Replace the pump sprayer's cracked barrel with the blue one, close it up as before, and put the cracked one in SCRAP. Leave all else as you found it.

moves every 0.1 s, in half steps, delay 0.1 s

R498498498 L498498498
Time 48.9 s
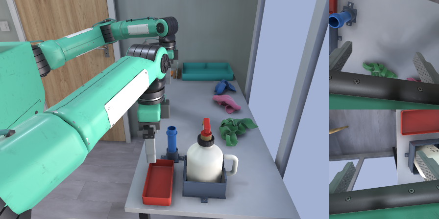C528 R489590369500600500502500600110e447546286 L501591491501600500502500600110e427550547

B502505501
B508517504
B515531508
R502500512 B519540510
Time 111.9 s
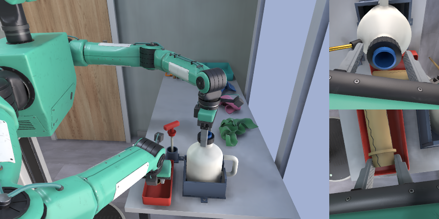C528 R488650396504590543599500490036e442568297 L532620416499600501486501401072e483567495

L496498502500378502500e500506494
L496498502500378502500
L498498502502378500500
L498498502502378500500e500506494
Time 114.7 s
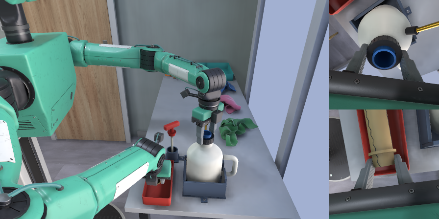C528 R488650396504590543599500490036e442568297 L532620416499600499587501549056e483569495

L498498502496622498500
L498498502496622498500e500498496
L498498502496622498500
L498498502496622498500
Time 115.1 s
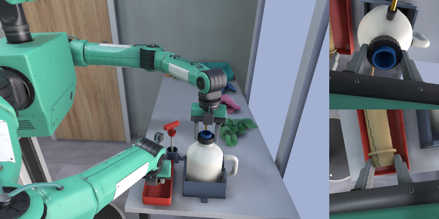C528 R488650396504590543599500490036e442568297 L532620416498600500593501462056e483568495

L498498502498622500500e498496494
L498498500496622500500
L498498502496622500500
L496500502496622500500e500496498
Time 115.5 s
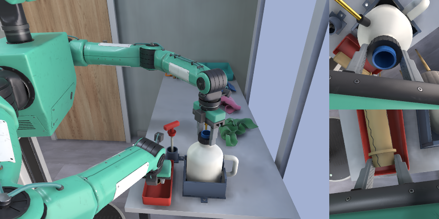C528 R488650396504590543599500490036e442568297 L532620416499600502528502404056e483568494

L496500502496622500500
L498498502496622500500
L498498500498614500500
L498498500498572502500
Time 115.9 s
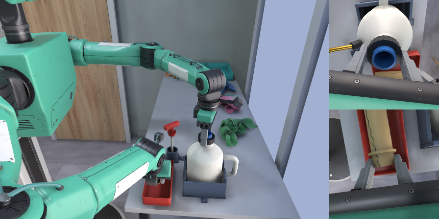C528 R488650396504590543599500490036e442568297 L532620417500600502443502418056e483567495

L496498500498528502500
hold
hold
L496498502
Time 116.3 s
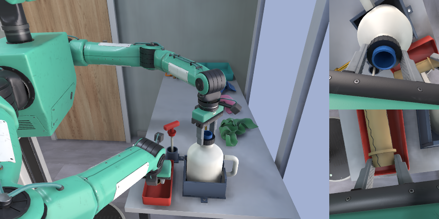C528 R488650396504590543599500490036e442568297 L532620416501600502427502432056e483567495

hold
hold
L494498502
hold
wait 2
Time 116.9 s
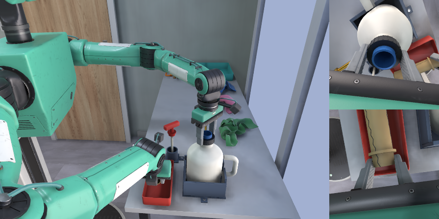C528 R488650396504590543599500490036e442568297 L532621416501600502427502432056e483567495

L496498502498500502516
hold
hold
hold
L498498502500472500500e500496492
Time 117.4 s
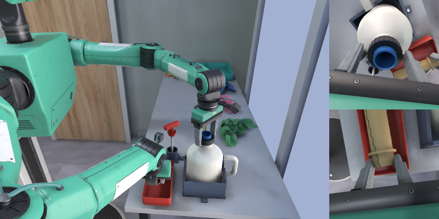C528 R488650396504590543599500490036e442568297 L532621416500600501427501432072e483567495

L498498502500426500500
L498496502500392502500
L496498502502380502500e498502492
L496498502502378500500
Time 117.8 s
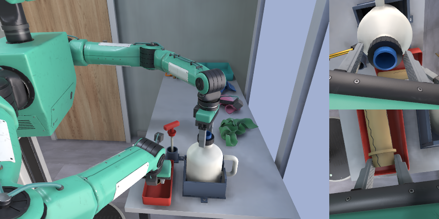C528 R488650396504590543599500490036e442568297 L532620416499600501465501406072e483568495

L498496502502378500500
L498498502500378502500e498506498
L498498502500378500500
L498496502502378500500
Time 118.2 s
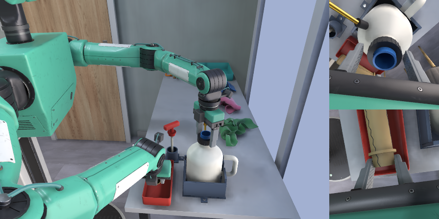C528 R488650396504590543599500490036e442568297 L532621416498600500551501414072e483568495

L496498502502378502500e498508496
L496498502500378502500
L498498502500378500500e500502500
L498498502502380500500
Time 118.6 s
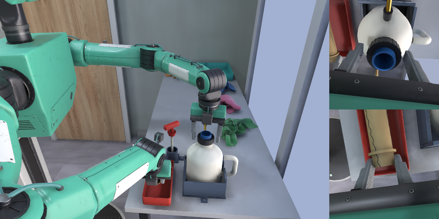C528 R488650396504590543599500490036e442568297 L532620416499600499600501498072e483569496

L498496502502380502500
L496498500500378502500e500506494
L498498502500378500500
L498498502500378500500
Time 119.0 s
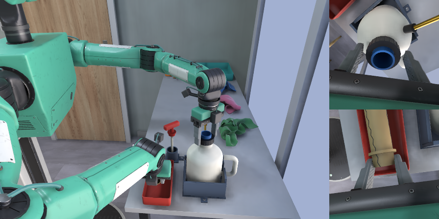C528 R488650396504590543599500490036e442568297 L532620416500600499564501577072e483570496

L498498502500378502500e498506496
L498498502500378502500
L498498504502378500500
L496500504502406500472
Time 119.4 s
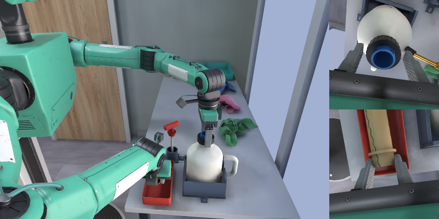C528 R488650396504590543599500490036e442568297 L532620416501600499480502598072e482572496

L498498502500454500500
hold
hold
L496498502498526500500e500494500
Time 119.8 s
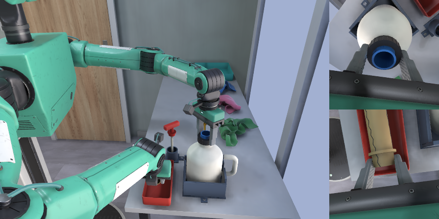C528 R488650396504590543599500490036e442568297 L532621416501600500450501587055e482572496

L496498502498574500500
L498498500498610498500
L498498500498620498500e500494498
L498498500496622500500
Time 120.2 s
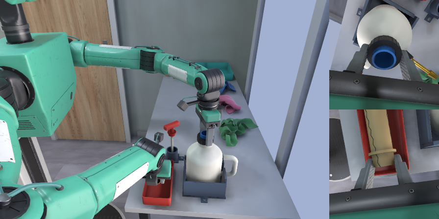C528 R488650396504590543599500490036e442568297 L532621416501600500505500600055e483571496

L498498502496622500500
L496498502496622498500e502496496
L496498500496622498500
L496498500498622500500
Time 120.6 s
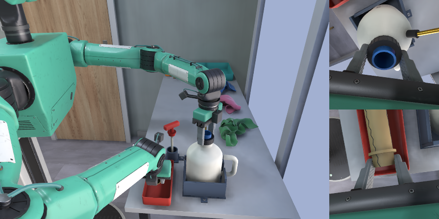C528 R488650396504590543599500490036e442568297 L532621416500600499581501558055e483570496

L496498500498622500500e498498494
L496498502496622500500
L498498504496622500500
L498498502498622500500e500494490
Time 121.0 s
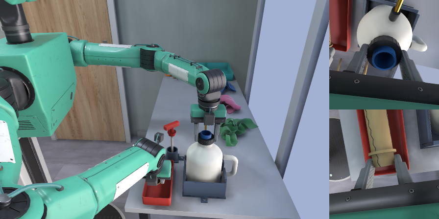C528 R488650396504590543599500490036e442568297 L532621416499600500596501473055e483569496

L496500502498622500500
L496500502498622500500
L498498502498622500500e498498496
L498498502498622500500
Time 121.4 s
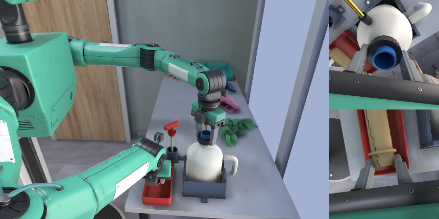C528 R488650396504590543599500490036e442568297 L532621416499600501539501408055e483568495

L498498502498622500500
L498500502498622500500e500496494
L498500502498622500500
L498500502498596500500
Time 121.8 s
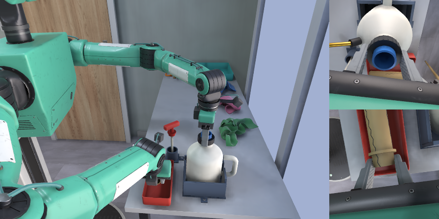C528 R488650396504590543599500490036e442568297 L532621416500600502452501412055e483567495

L498498502498548500500
hold
hold
L496498502500500500517
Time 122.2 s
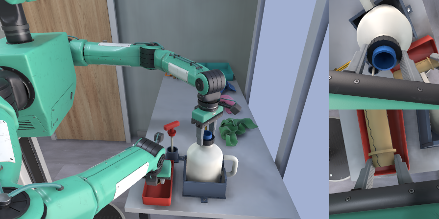C528 R488650396504590543599500490036e442568297 L532621416500600501427501432055e483567495

hold
L498498502
L498498502
L498498502500492500500
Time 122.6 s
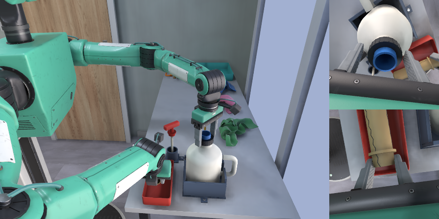C528 R488650396504590543599500490036e442568297 L532621416500600502427501432072e483567495

L496498502500450500500
L496498502500404500500e500500494
L498498502500382500500
L498498502500380500500
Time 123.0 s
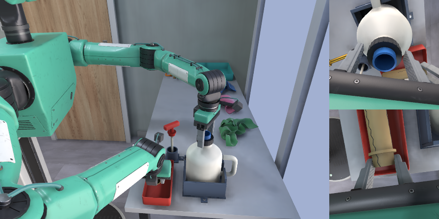C528 R488650396504590543599500490036e442568297 L532621416500600501465501406072e483567495

L496498502500378502500e500506494
L498498502502378502500
L498496502502378500500
L496498502502378500500e498506500
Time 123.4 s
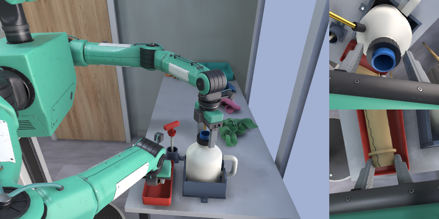C528 R488650396504590543599500490036e442568297 L532621416498600500542501409072e483568495

L498498504500378500500
L498498502500380502500
L498498500500380502500e500506492
L496498500502378502500
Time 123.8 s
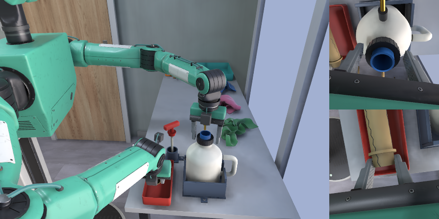C528 R488650396504590543599500490036e442568297 L532621416499600499599501487072e483570496

L496498502502378500500e500502496
L496498502500378500500
L498496502500378500500
L498498502500378502500e500502494
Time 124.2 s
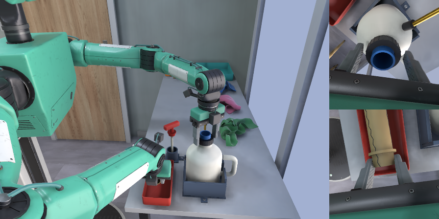C528 R488650396504590543599500490036e442568297 L532621416500600498572501569072e483571497

L498498502500378502500
L500498502500378502500
L498498502500380502500
L498498504502388500472e500504490
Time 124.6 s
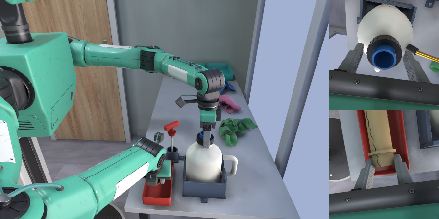C528 R488650396504590543599500490036e442568297 L532621416501600498491502600072e482572496

L496498504502428500500
L496498502500472500500
hold
L498498502500508500500
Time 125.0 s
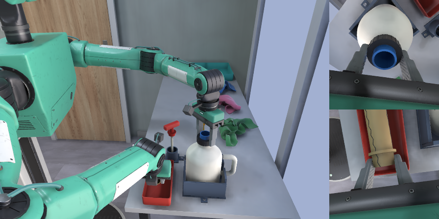C528 R488650396504590543599500490036e442568297 L532621416501600499450501586056e482572496

L498498502500550500500
L498498502500596500500
L496498502498618500500e500494498
L496498502498622500500
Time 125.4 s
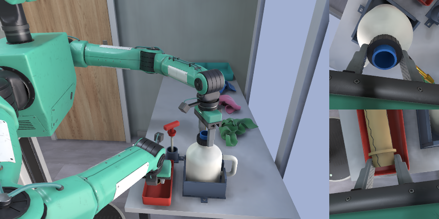C528 R488650396504590543599500490036e442568297 L532621416501600499494501600056e482572497

L496498502498622498500
L496498502498622498500e502490494
L498498502498622498500
L498498502498622498500
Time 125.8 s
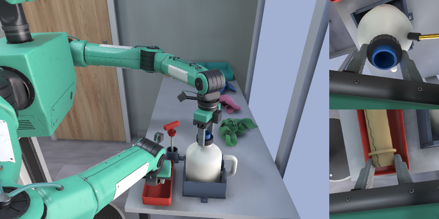C528 R488650396504590543599500490036e442568297 L532621416500600498574501567056e483570496

L498498502498622498500
L498498502498622498500e500496490
L498500504498622498500
L498500504498622498500
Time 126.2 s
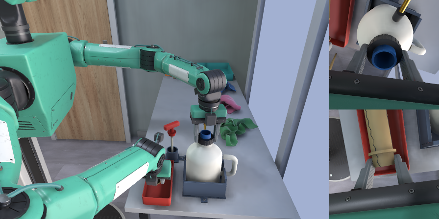C528 R488650396504590543599500490036e442568297 L532621416498600499599502484056e483569495

L498500504498622498500e500494494
L500500502498622498500
L500500502498622498500
L500500502496622498500e500498496
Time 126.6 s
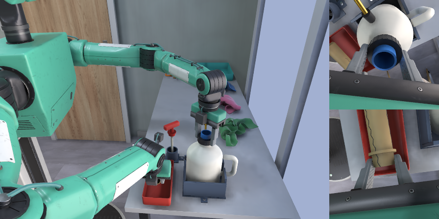C528 R488650396504590543599500490036e442568297 L532621416498600501549502413056e483568494

L498500502496622498500
L498500502496622498500
L498500502496622498500e500500502
L500500502496614500500
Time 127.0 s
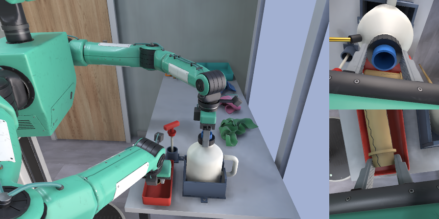C528 R488650396504590543599500490036e442568297 L532621416499600502473502404056e483568495

L498500500498572500500
hold
L496500500498506500500
hold
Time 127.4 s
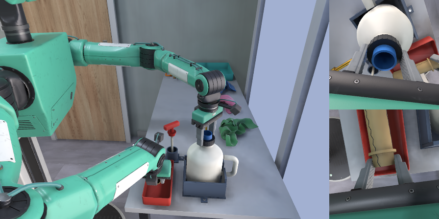C528 R488650396504590543600500490036e442568297 L532622417500600502428502430056e483567495

L496500500498504500516
hold
hold
L498496502498502500500
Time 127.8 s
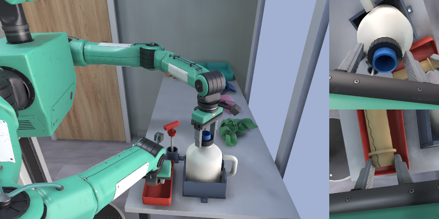C528 R488650396504590543599500490036e442568297 L532622416500600502427502431072e483568495

L498496502498492500500
L498498502500450500500e498498496
L496498502500406500500
L496496502500384502500
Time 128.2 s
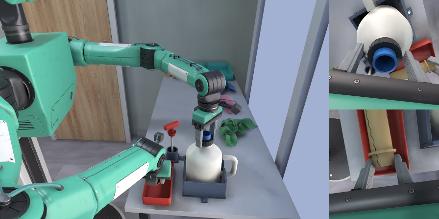C528 R488650396504590543599500490036e442568297 L532622416500600501446501416072e483567495

L496498502500380502500e500504492
L498498502502378502500
L498498502502386500472
L496498502500428500500
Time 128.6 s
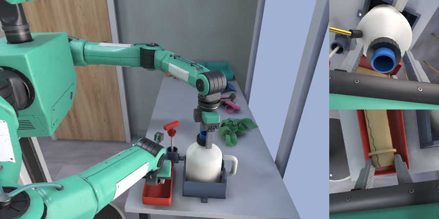C528 R488650396504590543599500490036e442568297 L532622416498600501531501405072e483569495

L498498502500474500500
L498498502500496500500
L498498502500506500500
L498498504500538500500
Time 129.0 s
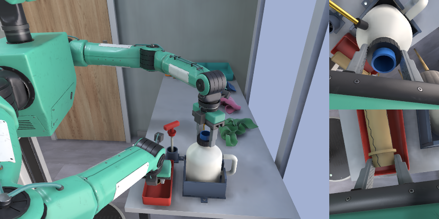C528 R488650396504590543599500490036e442568297 L532622416499600500550501413055e483569495

L498498502500572500500e500490490
L496498502500578500500
L496498502500570498500
L496498502500548500500
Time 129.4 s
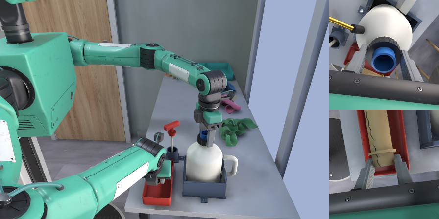C528 R488650396504590543600500490036e442568297 L532622417499600501518501402057e483568495

hold
L496498502500512500500
hold
L496498502500510500514
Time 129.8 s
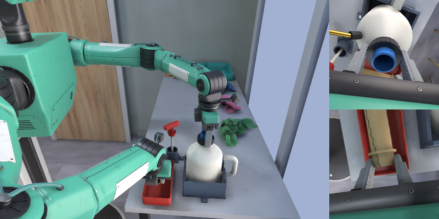C528 R488650396504590543599500490036e442568297 L532622416499600501501501400056e483568495

hold
L496498502
hold
L498492502
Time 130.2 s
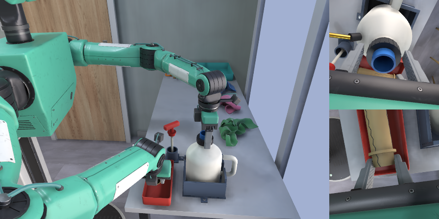C528 R488650396504590543599500490036e442568297 L532622416499600501497501400070e483568495

L498468502
L496442506500500498480
L483432520500492498500
L467438541500480500500
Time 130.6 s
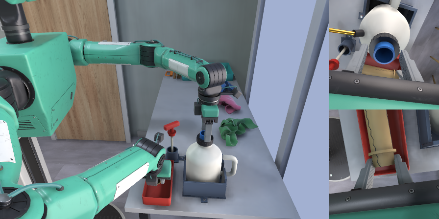C528 R488650396504590543599500490036e442568297 L531614417500600501498501400050e483565496

L448466565500468500500e504490582
L432492586500458500500e499500606
L425508596500454502500
L423516596500454502500
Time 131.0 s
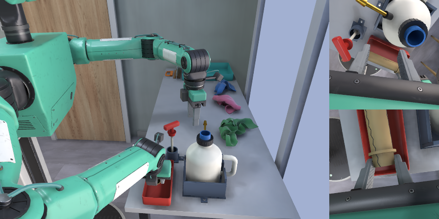C528 R488650396504590543599500490036e442568297 L518609434500600500527500404050e482563519

L424528592500454500500
L430538584500458500500
L450548559500470502500
L471550533500484502500
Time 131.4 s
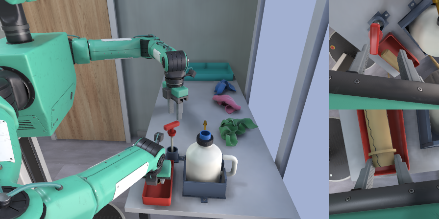C528 R488650396504590543599500490036e442568297 L504616450501600500553499415050e477569539

L488534514500492502500
L494512504
L498500502
hold
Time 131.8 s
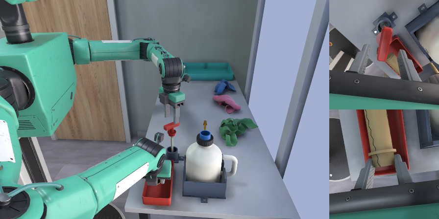C528 R488650396504590543599500490036e442568297 L503621452500600500556500417050e476571541

hold
hold
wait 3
L498522500e500508498
L498546500e500514496
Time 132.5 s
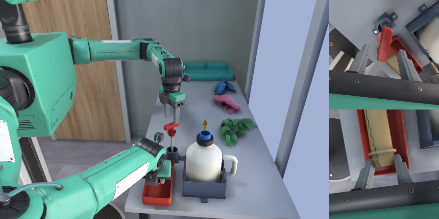C528 R488650396504590543599500490036e442568297 L503623451500600500556500417050e476572541

L498546502e500518494
L498534502e498522498
L496524502500502498500
L496520502
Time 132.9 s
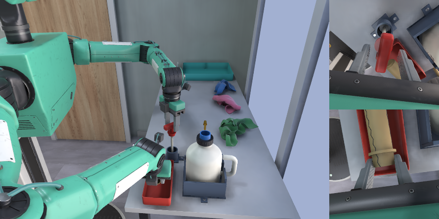C528 R488650396504590543599500490036e442568297 L503631451500600500556500417050e476575540

L498510502500500500500
hold
hold
L498498502500500500460
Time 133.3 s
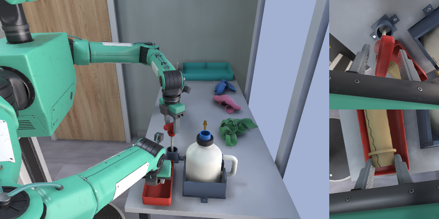C528 R488650396504590543599500490036e442568297 L503633451500600500555500417050e476576540

L496498502500500500460
L496498502500500500469
L498498502
hold
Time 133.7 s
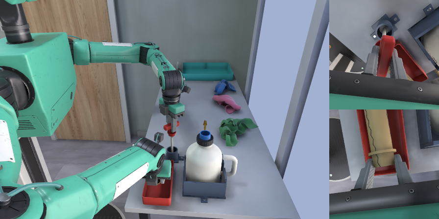C528 R488650396504590543599500490036e442568297 L503633451500600500555500417019e476576540

hold
hold
L498466502
L498428502
L498396502
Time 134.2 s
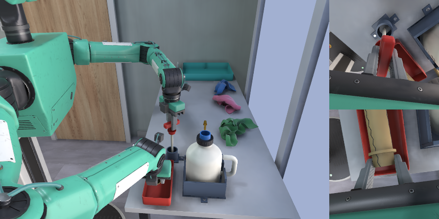C528 R488650396504590543599500490036e442568297 L503626451500600500555500417019e476573540

L498380500e508436492
Re504496502 L502372498500496500500
L506372492500492500500
L516374482500486500500
